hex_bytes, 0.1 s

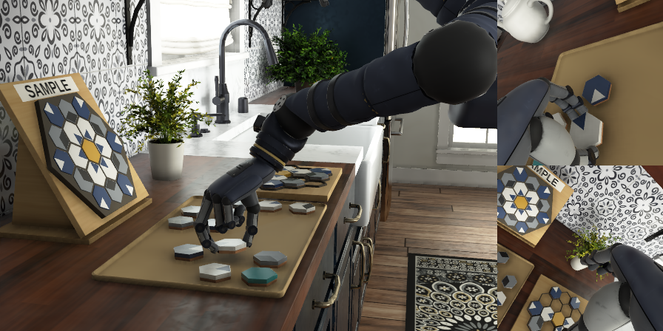R 91 -45 1335, 0 100 0, -96 0 28, 96, tips 15 -12 123, 21 106 124, 4 106 125, -13 107 122, -28 104 102. L -31 333 982, 0 100 0, 94 0 33, 42, tips 15 -18 124, 23 -75 125, 6 -75 125, -10 -40 64, -21 -40 57. Camera 1283, 0 21 98, 100 0 0

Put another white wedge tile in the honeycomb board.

80080080080080080000080080080080080080080080080080080080080080080088D8637AD80980686CB907F77F37FE8088108038008008008008007F2800800800
